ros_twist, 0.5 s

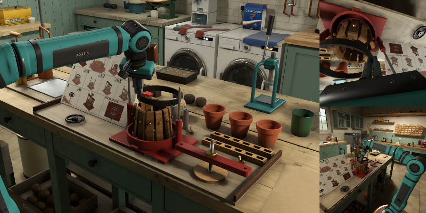R 546 123 208, 19 30 -93, -72 69 7, 5. Camera 15 -969 660, 45 80 -39, 87 -49 0

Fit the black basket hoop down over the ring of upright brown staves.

twist: {linear: {x: -0.003, y: 0.001, z: 0.002}, angular: {x: -0.03, y: -0.09, z: 0.00}}
gripper: {position: 0.000}
